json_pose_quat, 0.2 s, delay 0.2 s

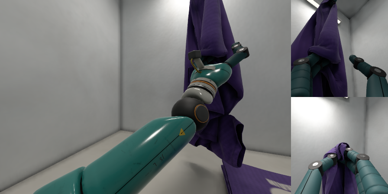R 582 -129 779, 73 -66 18, -67 -74 0, 0, tips 0 -4 146, 12 4 147, -12 3 147. L 524 -158 442, 45 -50 74, -75 -66 1, 46, tips 0 32 146, 12 -31 147, -12 -31 147. Base. Head 10 0. Camera 197 16 308, 99 17 0, 17 -99 0
{"right": {"position": [0.582, -0.129, 0.779], "rotation": [0.275, 0.598, -0.228, 0.717], "gripper": 0.000, "thumb": [0.000, -0.004, 0.146], "index": [0.012, 0.004, 0.147], "middle": [-0.012, 0.003, 0.147]}, "left": {"position": [0.524, -0.158, 0.442], "rotation": [0.383, 0.334, -0.145, 0.849], "gripper": 0.046, "thumb": [0.000, 0.032, 0.146], "index": [0.012, -0.031, 0.147], "middle": [-0.012, -0.031, 0.147]}, "base": [0.000, 0.000, 0.000], "head": [0.173, 0.001]}

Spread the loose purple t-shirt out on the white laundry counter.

{"right": {"position": [0.581, -0.129, 0.779], "rotation": [0.276, 0.597, -0.228, 0.718], "thumb": [0.000, 0.028, 0.124], "index": [0.012, -0.022, 0.131], "middle": [-0.012, -0.022, 0.131]}, "left": {"position": [0.525, -0.160, 0.446], "gripper": 0.029, "thumb": [0.000, 0.022, 0.146], "index": [0.012, -0.021, 0.147], "middle": [-0.012, -0.022, 0.147]}, "head": [0.175, 0.001]}
